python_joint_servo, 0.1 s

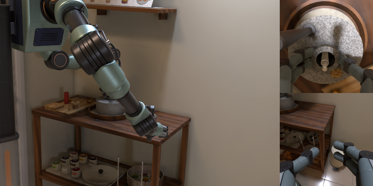R joints -50 65 95 1 30 126, 355 -411 988, 72 51 -47, 61 -79 7, 27, tips 0 -22 145, 12 21 147, -12 21 146. L joints 29 -8 69 -7 -98 -11, 565 173 967, 0 0 -100, -97 24 1, 43, tips 0 30 145, 12 -29 147, -12 -31 147. Torso joints 904. Base. Camera -546 -1337 1490, 64 73 -26, 76 -65 5
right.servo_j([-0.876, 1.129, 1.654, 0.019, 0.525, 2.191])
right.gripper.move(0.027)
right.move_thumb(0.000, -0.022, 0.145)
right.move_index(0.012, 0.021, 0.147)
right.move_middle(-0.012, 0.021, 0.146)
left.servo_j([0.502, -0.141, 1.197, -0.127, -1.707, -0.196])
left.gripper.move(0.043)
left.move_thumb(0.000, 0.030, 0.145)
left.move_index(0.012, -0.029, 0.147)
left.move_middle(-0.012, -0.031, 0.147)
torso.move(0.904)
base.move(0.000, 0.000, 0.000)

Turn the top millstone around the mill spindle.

right.servo_j([-0.875, 1.129, 1.653, 0.016, 0.527, 2.193])
right.move_thumb(0.000, -0.022, 0.146)
right.move_index(0.012, 0.021, 0.146)
right.move_middle(-0.012, 0.022, 0.146)
left.servo_j([0.503, -0.143, 1.206, -0.129, -1.715, -0.197])
left.gripper.move(0.029)
left.move_thumb(0.000, 0.002, 0.135)
left.move_index(0.012, -0.008, 0.140)
left.move_middle(-0.012, -0.008, 0.140)
